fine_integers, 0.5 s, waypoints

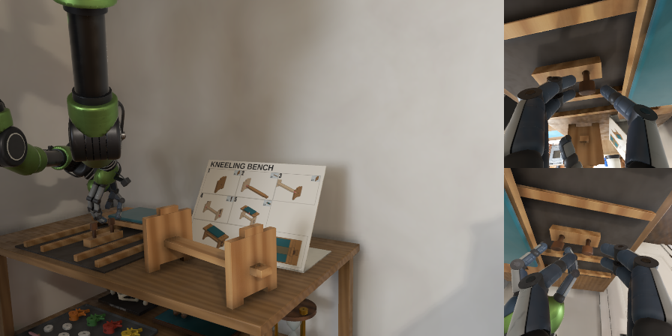R 460 272 875, 0 31 -95, -97 -24 -8, 36, tips 0 -27 146, 12 26 147, -12 26 147. L 529 327 821, 0 -31 -95, 96 -25 8, 36, tips 0 27 146, 12 -26 147, -12 -26 147. Base. Camera -382 -838 1169, 83 54 -14, 54 -84 -2
45959,27223,87496,-22820,17587,2759,3598,0,-2706,14553,1152,2617,14663,-1152,2586,14657,52904,32711,82141,22904,17398,-2780,3564,0,2708,14562,1151,-2565,14655,-1151,-2567,14668,0,0,0

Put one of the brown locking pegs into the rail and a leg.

45918,27311,87522,-22890,17670,2674,3580,0,-2761,14559,1152,2628,14657,-1151,2476,14576,52885,32684,81711,22852,17354,-2871,2614,0,2208,14562,1152,-2065,14655,-1151,-2067,14668,-9,73,1
